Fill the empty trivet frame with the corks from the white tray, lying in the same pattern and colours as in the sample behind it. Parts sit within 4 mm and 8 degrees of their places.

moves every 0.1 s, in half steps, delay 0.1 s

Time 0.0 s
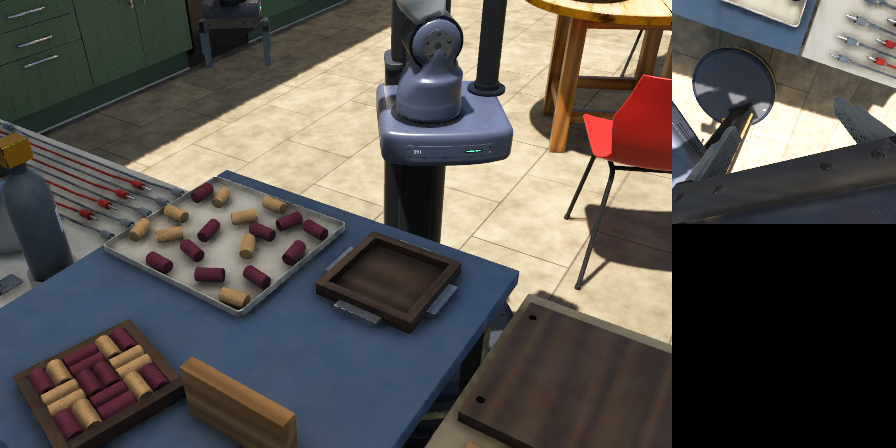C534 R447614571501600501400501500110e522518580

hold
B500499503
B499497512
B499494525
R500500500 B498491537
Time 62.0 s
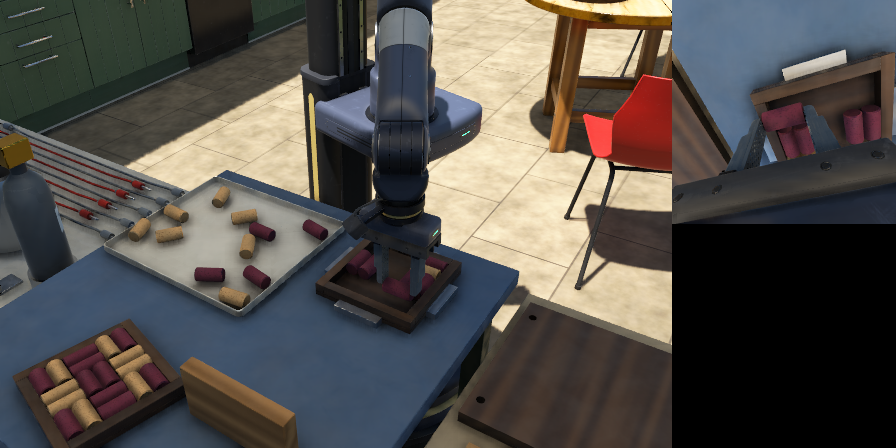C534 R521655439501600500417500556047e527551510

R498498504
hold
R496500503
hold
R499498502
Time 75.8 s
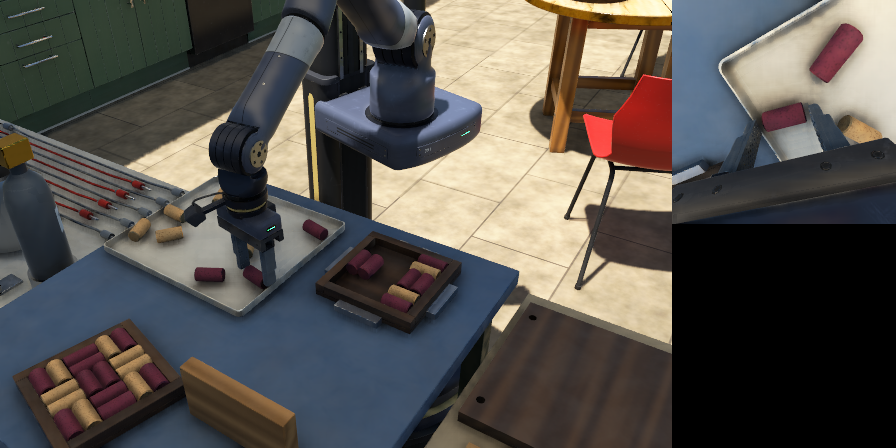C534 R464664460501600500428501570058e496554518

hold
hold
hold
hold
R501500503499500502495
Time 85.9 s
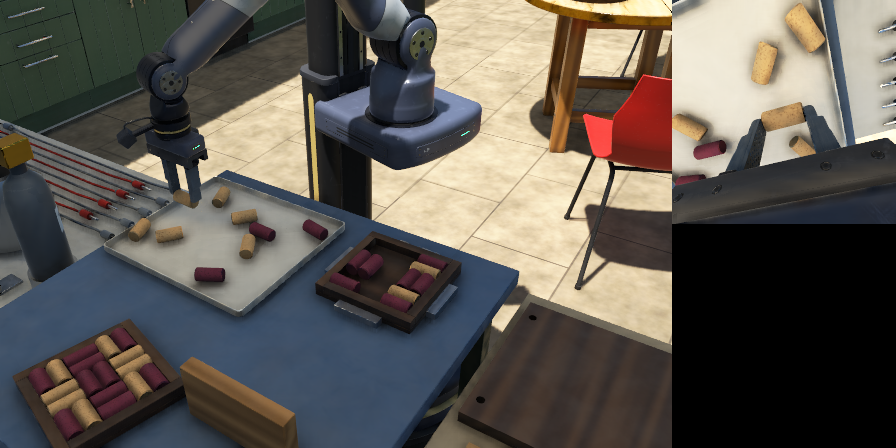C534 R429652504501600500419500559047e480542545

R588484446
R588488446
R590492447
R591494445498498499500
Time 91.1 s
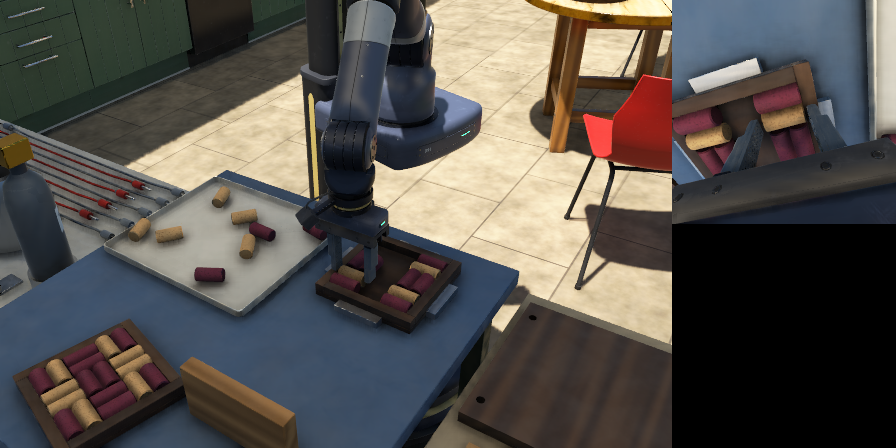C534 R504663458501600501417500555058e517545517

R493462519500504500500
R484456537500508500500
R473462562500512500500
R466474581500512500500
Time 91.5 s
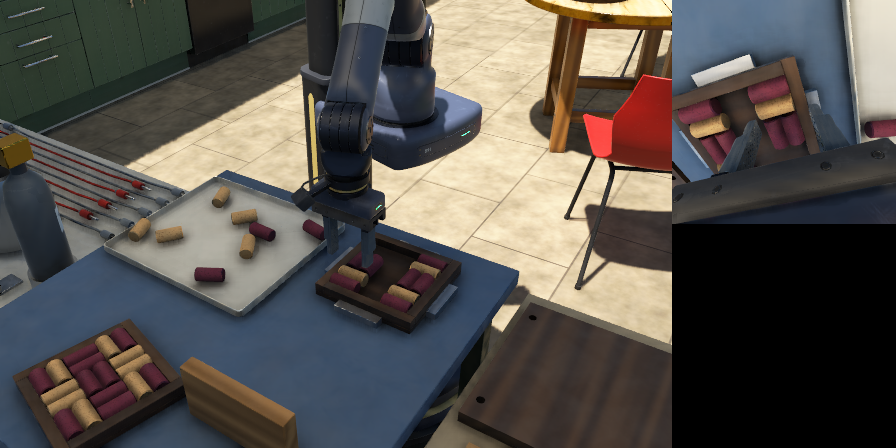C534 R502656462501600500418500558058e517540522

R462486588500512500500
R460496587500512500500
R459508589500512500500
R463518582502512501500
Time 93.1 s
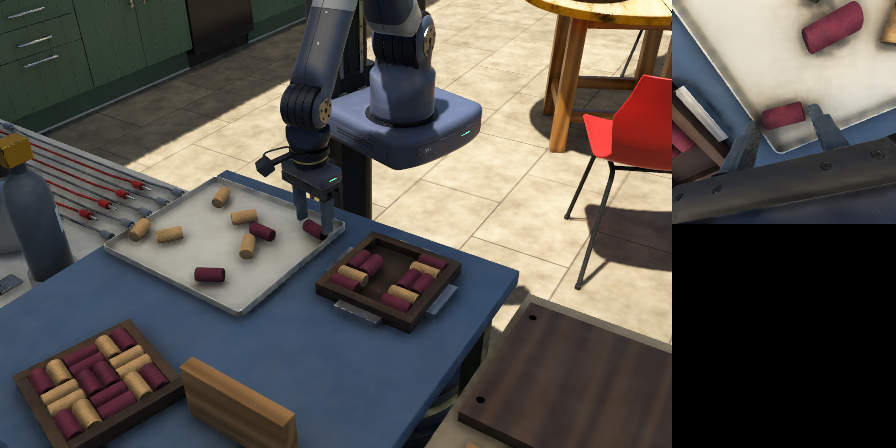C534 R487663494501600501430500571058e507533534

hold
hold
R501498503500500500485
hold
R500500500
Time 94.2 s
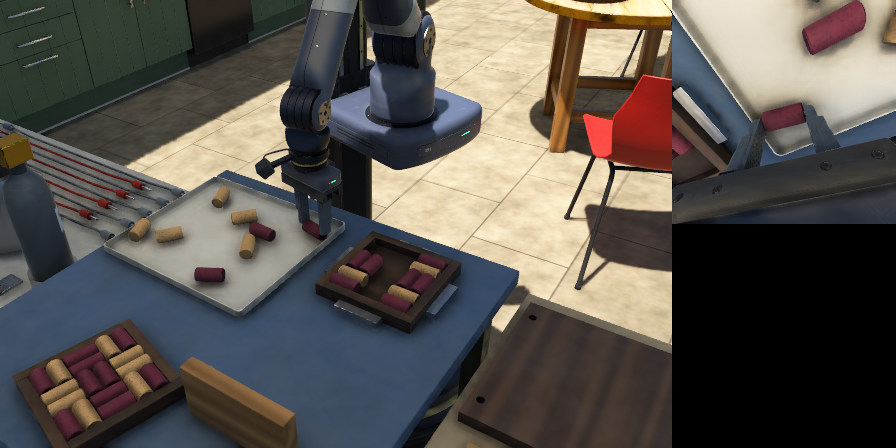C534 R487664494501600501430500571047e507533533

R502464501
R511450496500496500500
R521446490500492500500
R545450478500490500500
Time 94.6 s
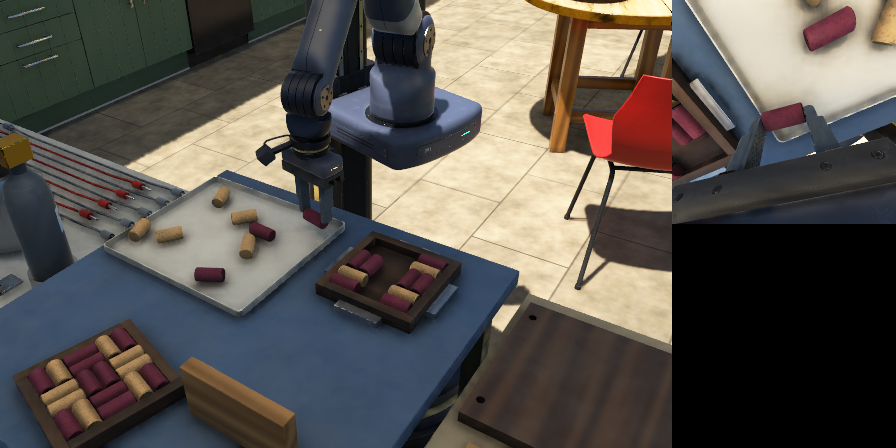C534 R488656493501600500428500570047e509530537

R566460466500488500500
R579476459500488500500
R583494457498488499500
R582512458499488497500
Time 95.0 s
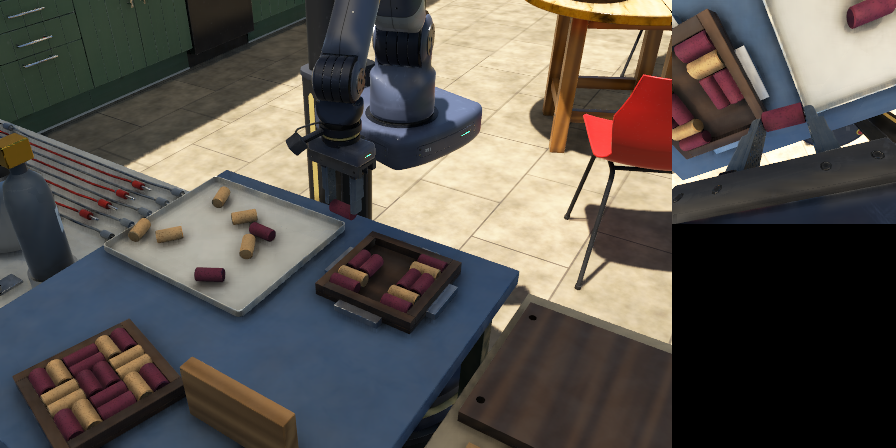C534 R503649486500600500423500563047e518526540

R575522462501488498500
R555528472500488500500
R530528484498492499500
R512518495498496499500
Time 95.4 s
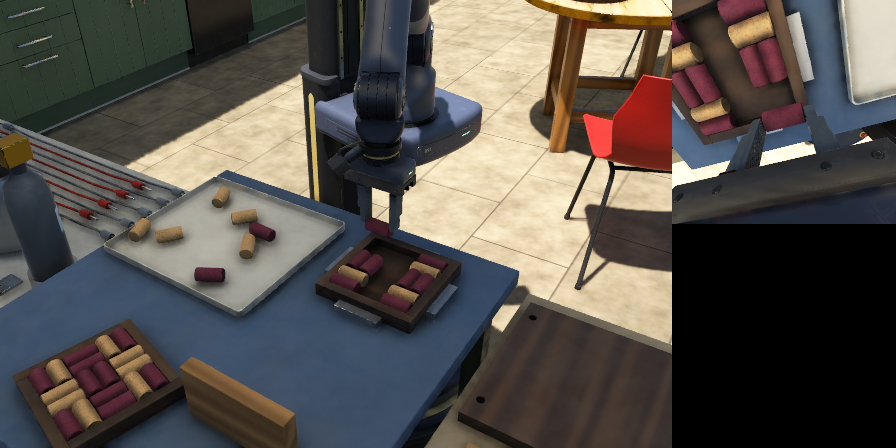C534 R517654479500600501417500556047e524530533

R503504499
hold
hold
R500512500
R500524500
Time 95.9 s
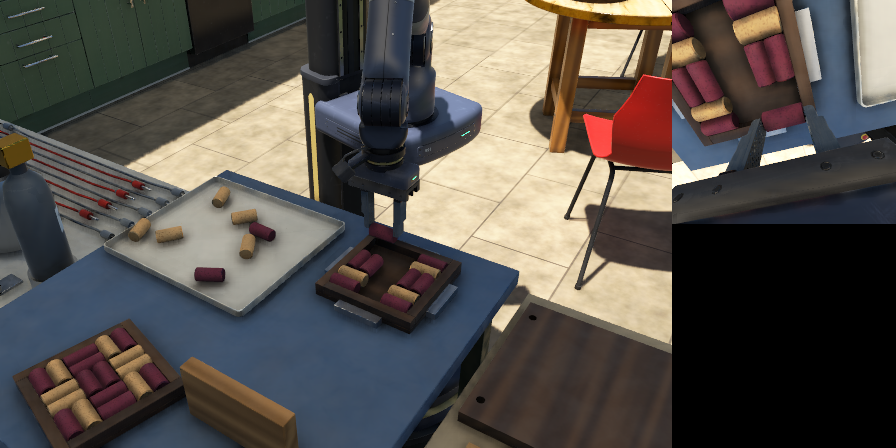C534 R517655478501600500417501555047e525531531

R500530500
R500528500
R499522502
R499512502
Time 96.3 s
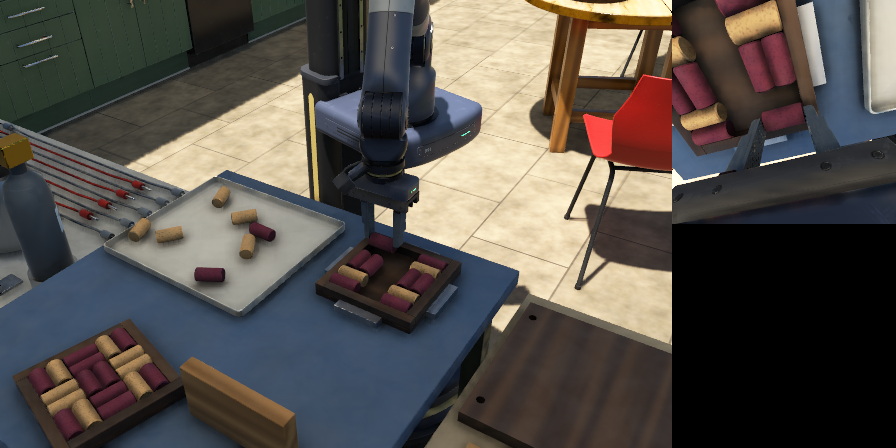C534 R517661478501600500417500555047e524534527

R499506502500502500500
R499502502
hold
hold
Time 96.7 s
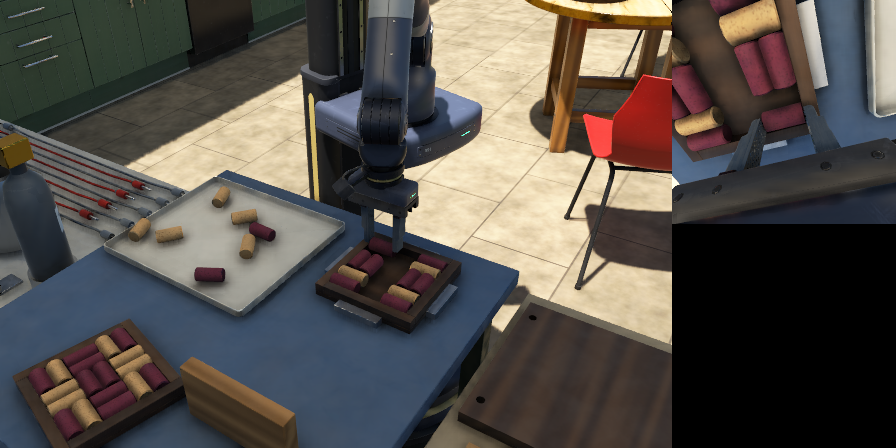C534 R517663478501600500417501556047e524535526

R499500502500500500510
R499500502500500500507
hold
hold
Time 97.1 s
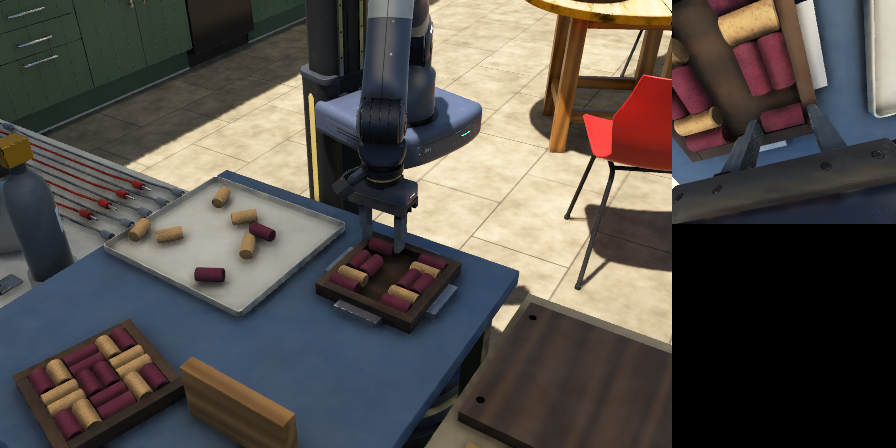C534 R517663478501600500417501556054e524535526

R500494500500500500504
R502482501
R490470502500506500500
R471460503500520500500
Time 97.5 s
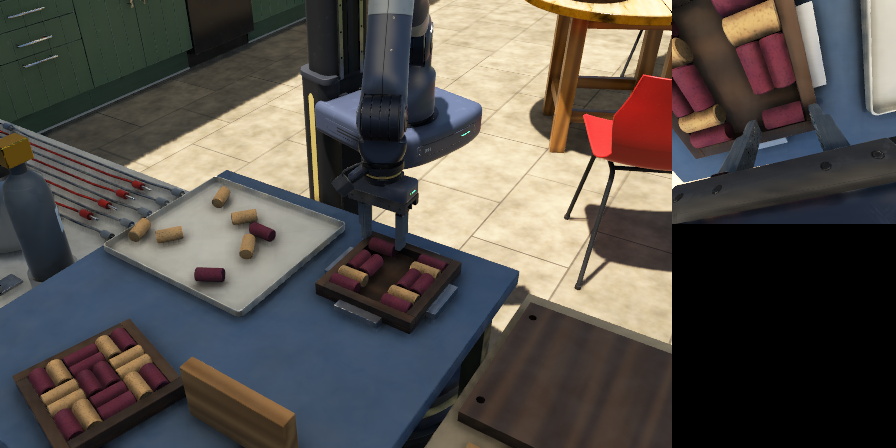C534 R517661478501600500417501556058e524534527

R446460504500530500500
R422470508500536500500
R409478508500538500500
R407486507500538500500
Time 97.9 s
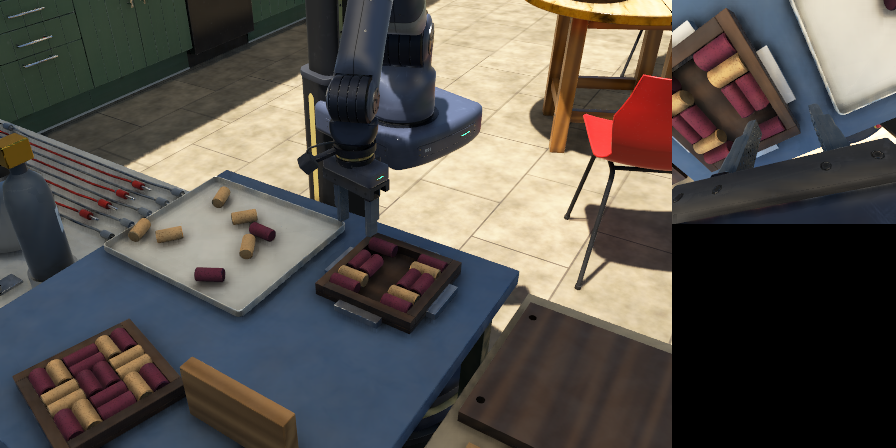C534 R504653479501600500433501574058e519531532

R404492508502538501500
R403496509502538501500
R406500508500538500500
R404504508499540502500
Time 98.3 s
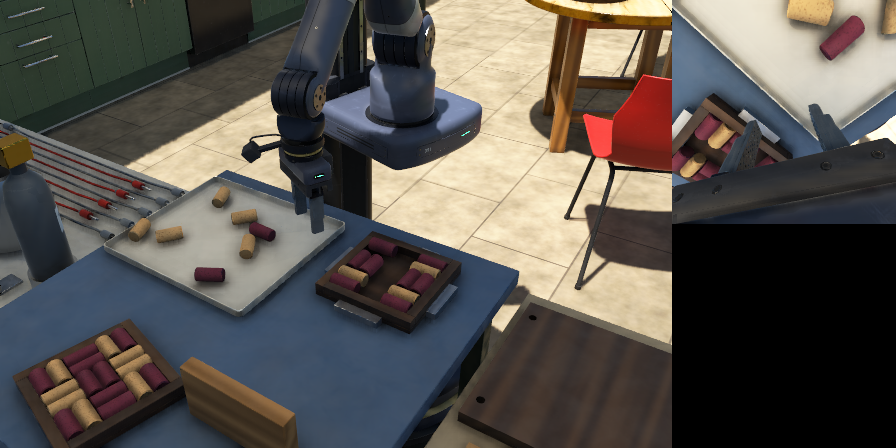C534 R483652480501600500457501590058e510532533

R407508507499538502500
R407512507500538500500
R420518507500536500500
R446524504499530502500
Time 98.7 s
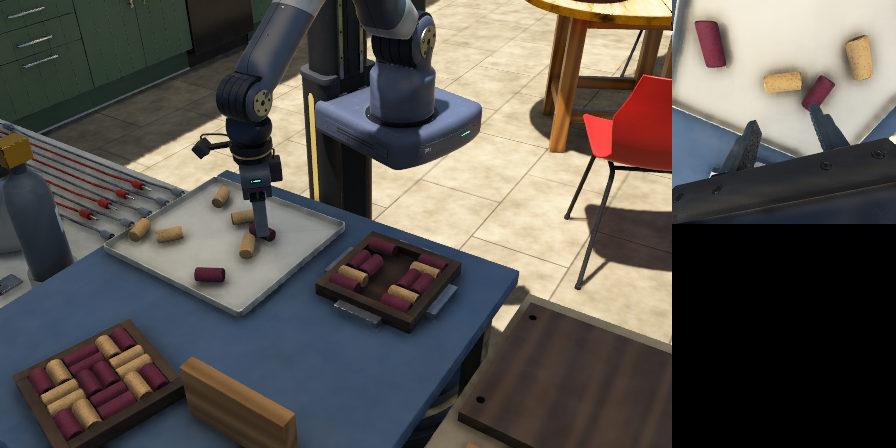C534 R462654482502600500486501599058e499537533

R474518503501520503500
R492508503
R499500502500502500500
R502498501
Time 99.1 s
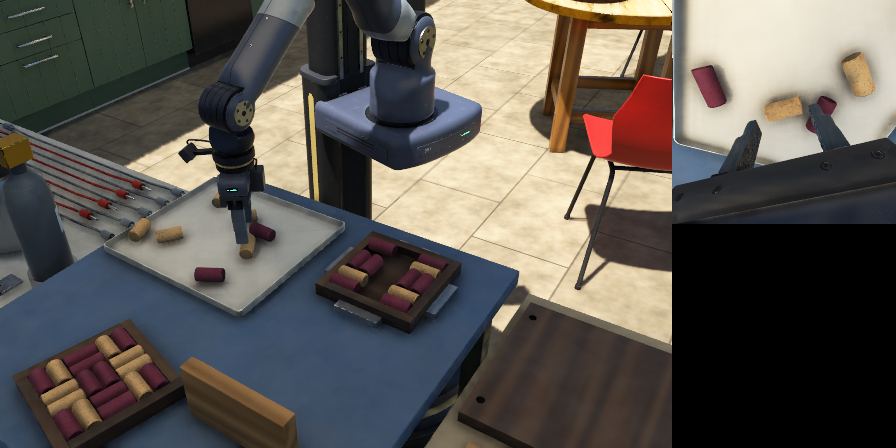C534 R457658482501600500498500600058e494541532

hold
hold
R503518499
R504534500
R504530500500502500500
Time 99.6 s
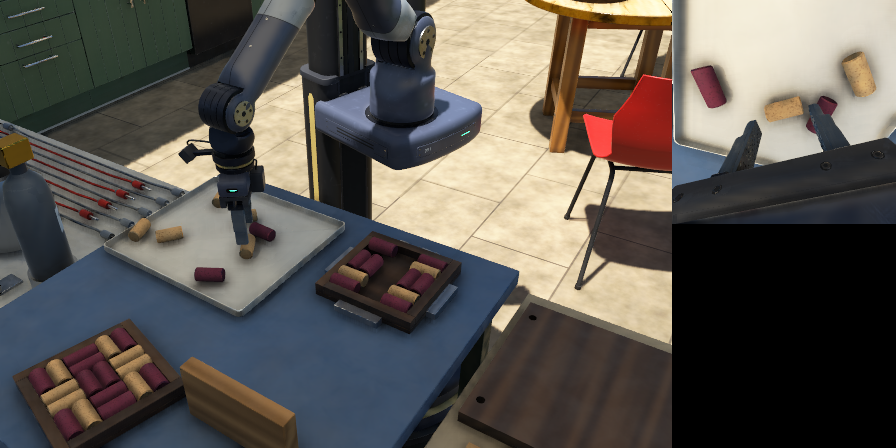C534 R457659482501600500498500600058e493542531

R502518501
hold
hold
R500500500499500502485
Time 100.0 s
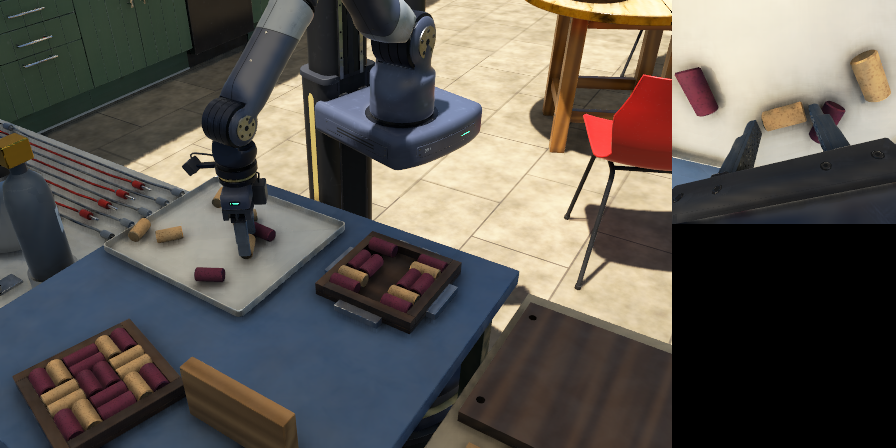C534 R457664482501600500499500600058e492544529

hold
hold
hold
hold
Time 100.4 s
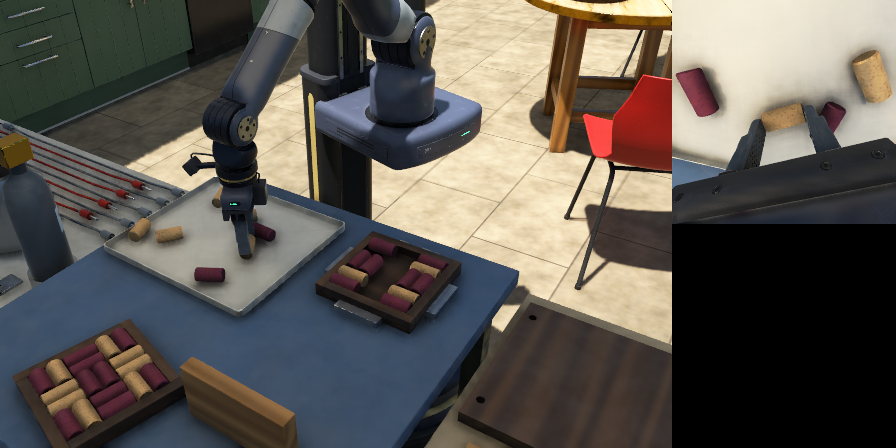C534 R457664482500600499499501600047e492544529

R502498501500500500495
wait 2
R501482503
R504464502500498500500
R512454499500488500500
R524452497500478500500
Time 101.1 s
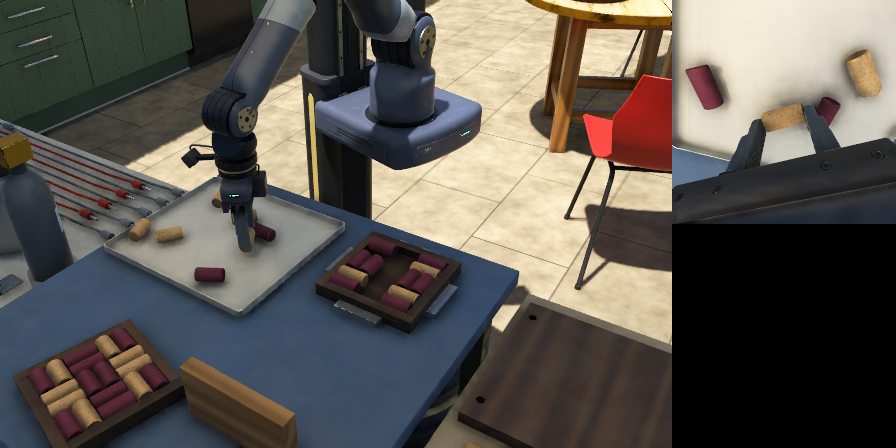C534 R458659482500600499497501600047e493542531

R546456494500470500500
R567464491500466500500
R577474490500466500500
R578482488501468498500
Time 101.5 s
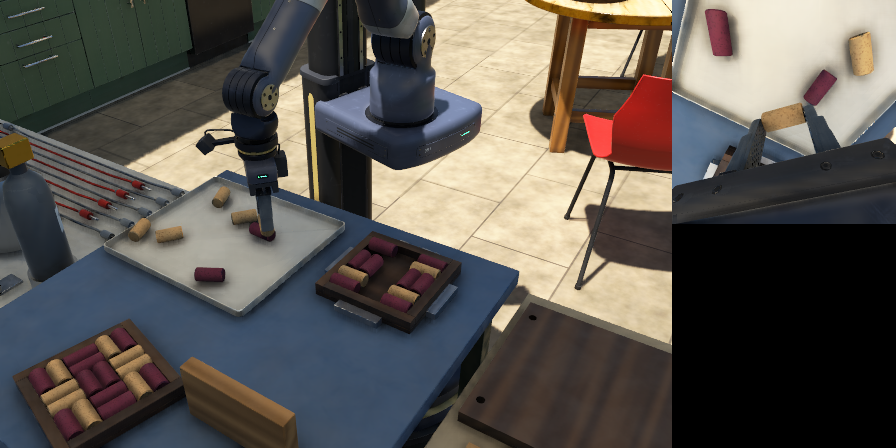C534 R469650480500600499474501597047e501536534

R578490488501468498500
R582496488500466500500
R582498488500466500500
R580502489500468500500
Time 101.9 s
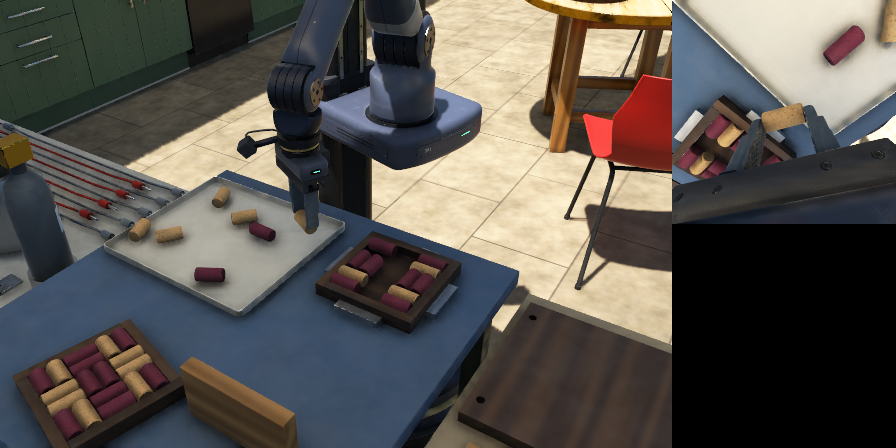C534 R486649477500600500451500587047e510532534

R580506489500466500500
R580510489501466498500
R578514488499468497500
R575520489498468499500
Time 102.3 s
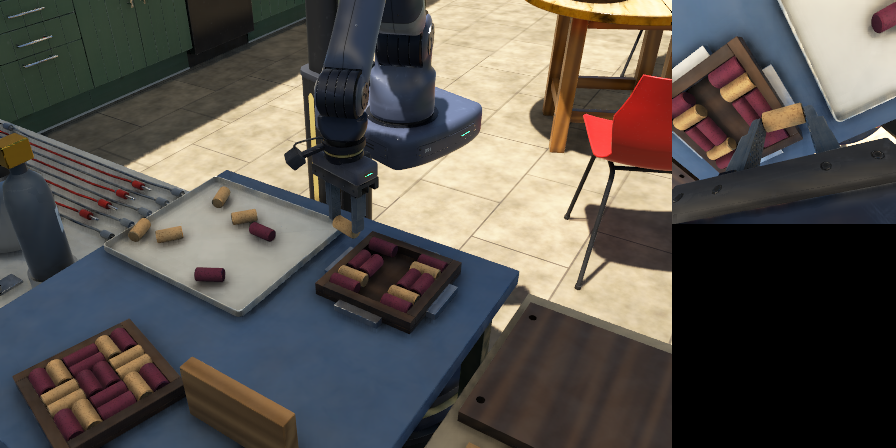C534 R504650475501600501430500572047e518531532

R555522494500470500500
R531522496500476500500
R513514497500486500500
hold
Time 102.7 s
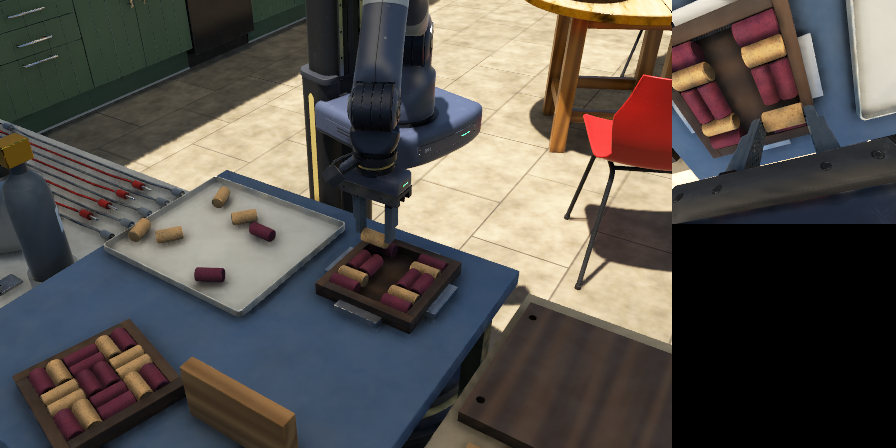C534 R514655473500600501417500556047e523533528

R499498502
hold
hold
hold
R500512500500502500500
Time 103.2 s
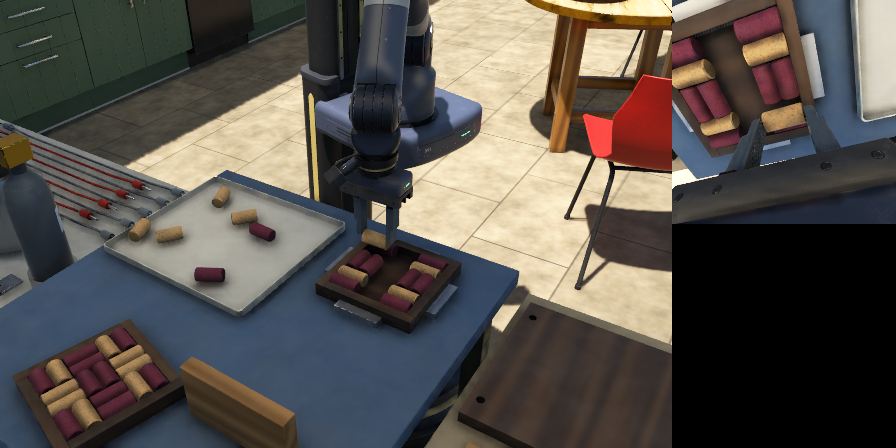C534 R514655473500600501417500555047e523533528

R501526498
R501532498
R499530502
R499522502
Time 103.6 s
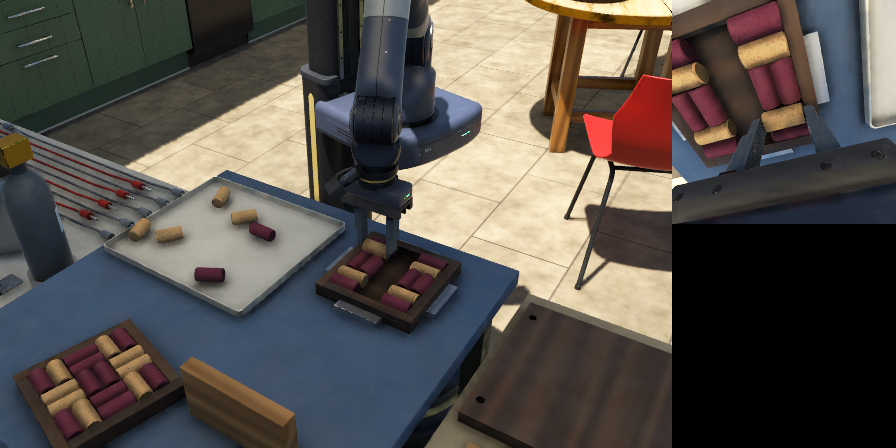C534 R514661473500600501417500556047e523536525

R498512504
R499504502
hold
R499502502
hold
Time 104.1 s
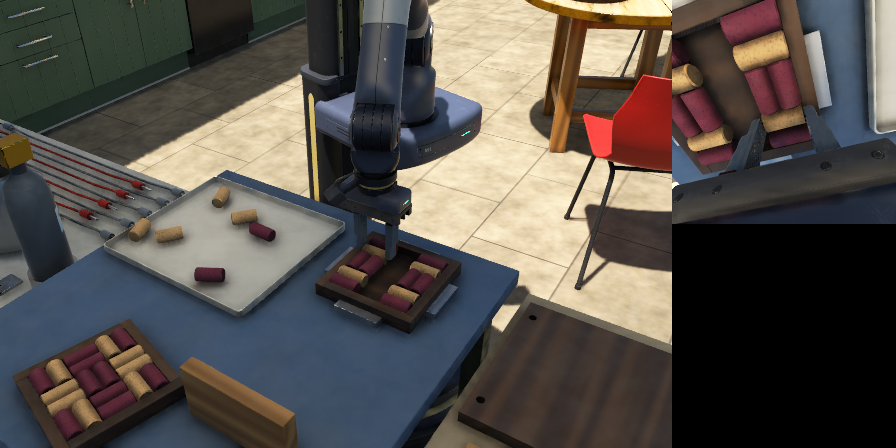C534 R514663473501600501417500556047e522537523

R500500500
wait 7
R500500500500500500510
R500500500500500500507
hold
hold
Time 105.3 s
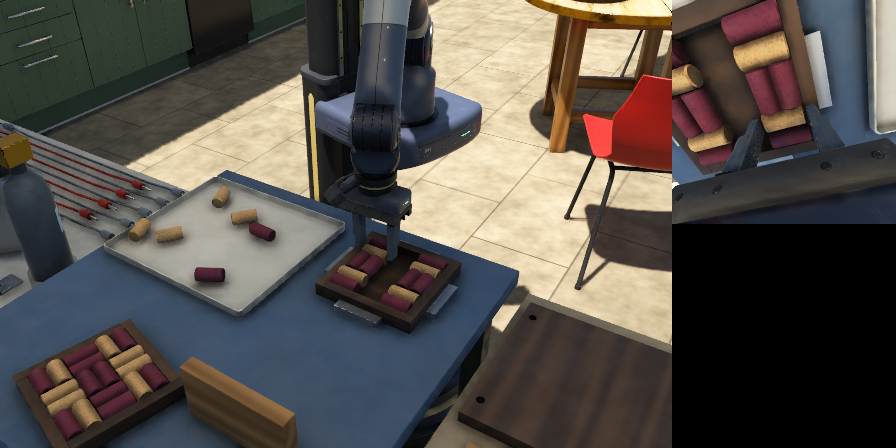C534 R514663473501600501417500556055e522537523

R501498503500500500504
R499492502
R499482502
R486470511498494499500
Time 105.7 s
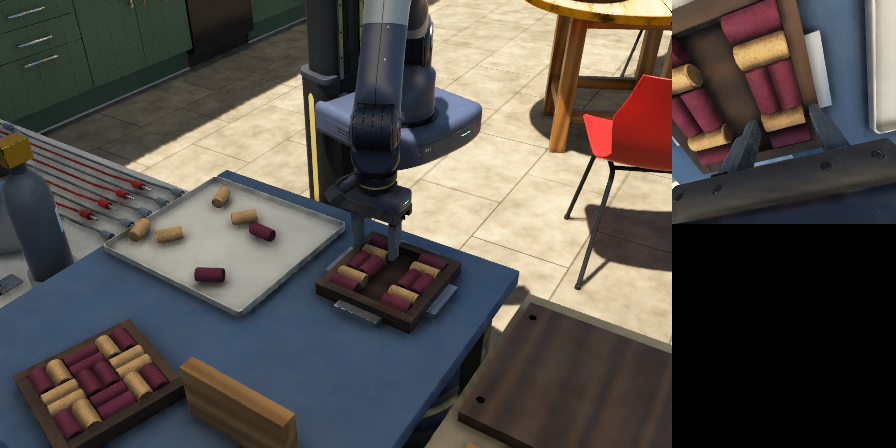C534 R514663473501600501417500556058e522537523

R467460521498482499500
R443462534500472500500
R419470544500466500500
R408480552500464500500
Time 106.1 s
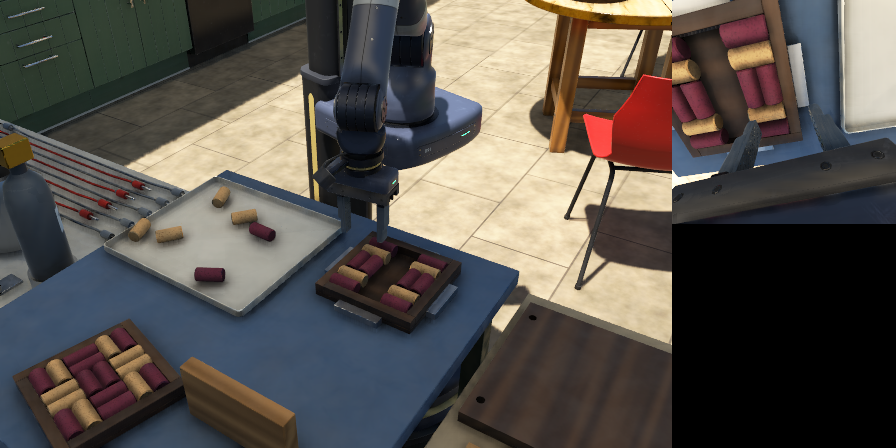C534 R507655477501600500411501545058e519532530

R405486555501464503500
R403492554501464503500
R406496553502464501500
R406500553502464501500
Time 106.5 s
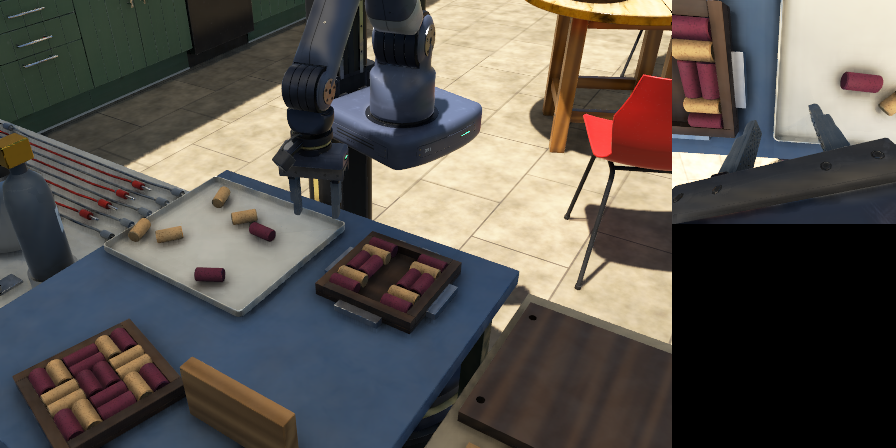C534 R486652488501600500402501519058e510529538

R406504553499464502500
R406508553499464502500
R406514553501464503500
R423518542501468503500
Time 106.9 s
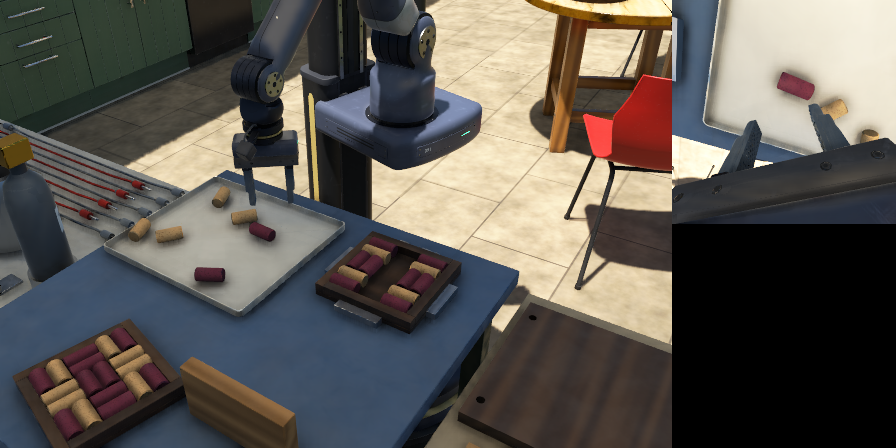C534 R465653500501600500400501491058e500530543

R447524529501472503500
R473518513499482502500
R491508504500492500500
hold
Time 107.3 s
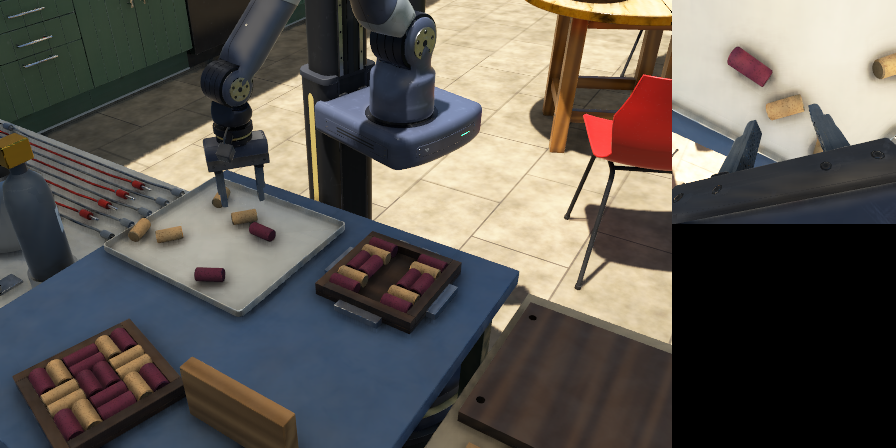C534 R453657506501600500404501471058e492534544

hold
hold
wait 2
R503500499
hold
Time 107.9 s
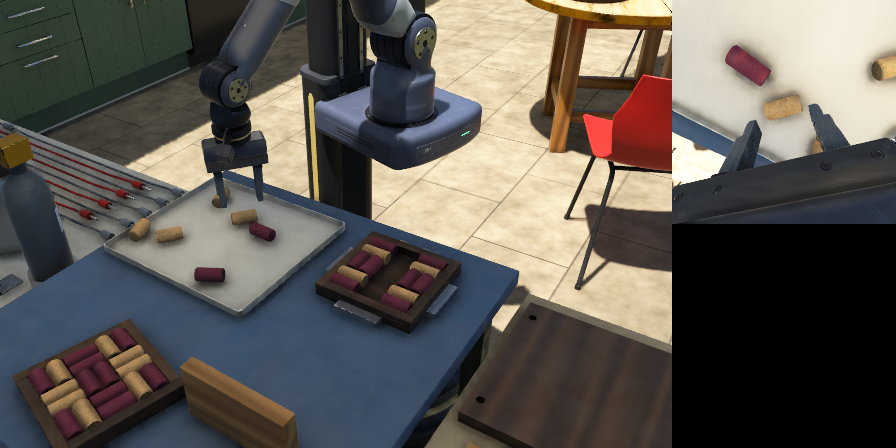C534 R452657506501600501404501471058e492534544

hold
R502502501
R502518501
R502532501500502500500
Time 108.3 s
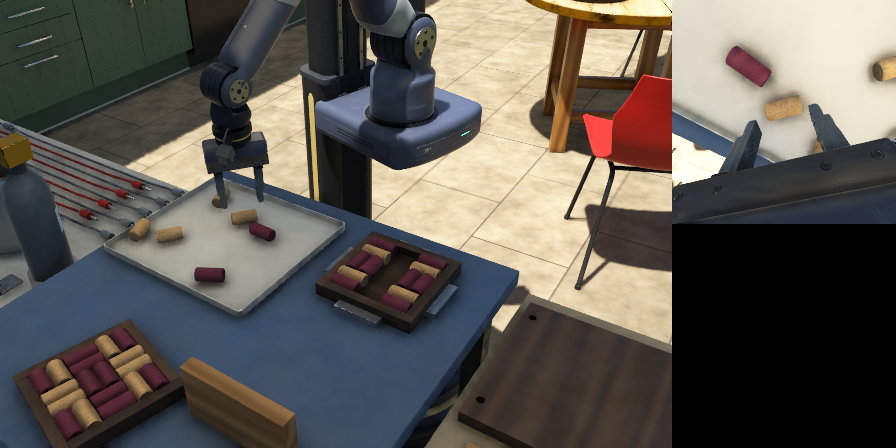C534 R453658506501600501404501471058e492534544

R502530501
R502518501
R502508501
hold
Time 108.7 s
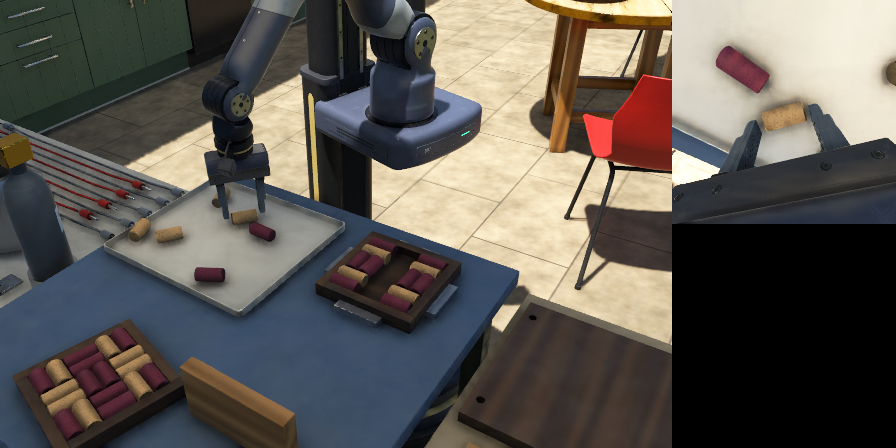C534 R453664506501600501404501471058e489537541

hold
R500498500500500500485
hold
hold
R502500501
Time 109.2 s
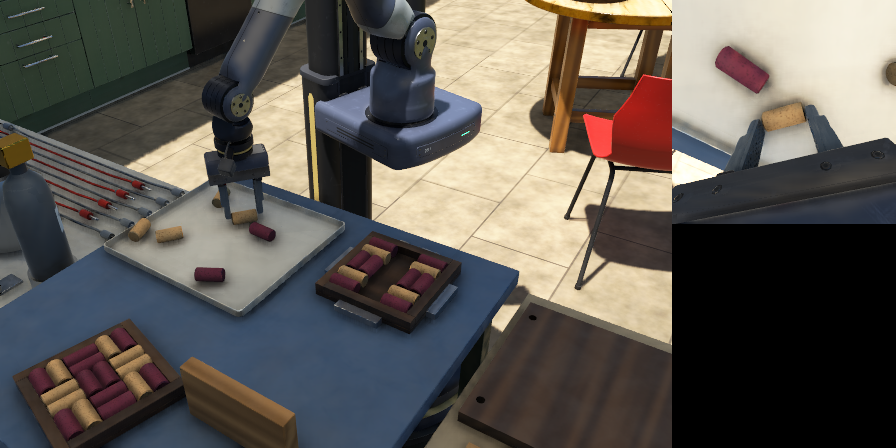C534 R453664506501600501404501471047e489537541

hold
R502500501500500500495
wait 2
R502482501
R504464500
R518452491499492502500
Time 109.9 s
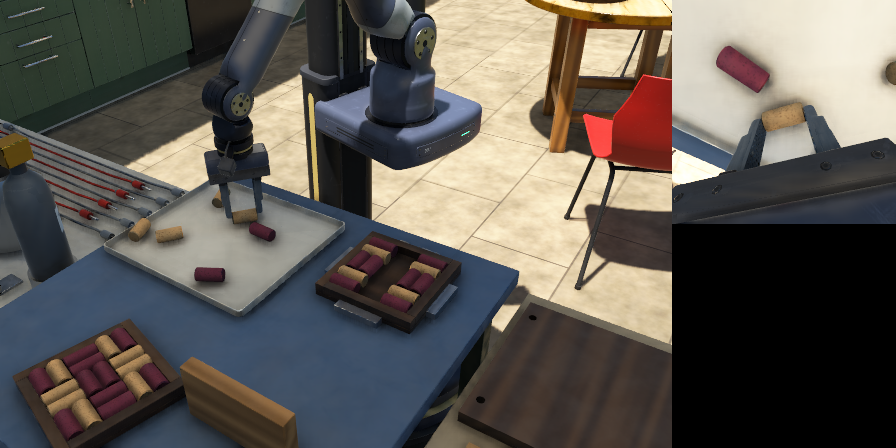C534 R453663506501600501404501471047e490537542

R539450481500484500500
R564454467500478500500
R583466459500476500500
R593478453500476500500
